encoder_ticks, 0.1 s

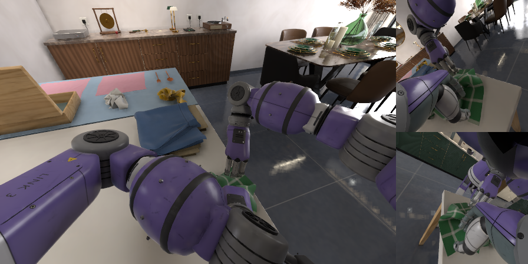R joints 110 22 -88 68 112 -106 -124, 484 -96 848, 0 0 -100, -99 13 0, 32, tips 15 23 124, 21 70 125, 4 70 126, -12 71 122. L joints 99 8 -97 132 33 -113 109, 332 -71 847, 0 0 -100, -100 10 0, 31, tips 15 -23 124, 21 -70 125, 4 -70 125, -13 -71 121. Torso joints 371. Base. Head 4 42. Camera 187 6 1257, 74 5 -67, 7 -100 0
3295,2297,1044,2821,3320,845,641,32,15,23,124,21,70,125,4,70,126,-12,71,122,3178,2138,950,3551,2421,766,3288,31,15,-23,124,21,-70,125,4,-70,125,-13,-71,121,371,0,0,2048,2094,2526

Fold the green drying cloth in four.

3291,2297,1043,2818,3318,847,638,32,15,23,125,21,71,125,4,70,125,-12,71,122,3181,2139,941,3548,2421,775,3293,32,15,-24,124,21,-70,125,4,-70,125,-13,-71,121,372,0,0,2048,2094,2526
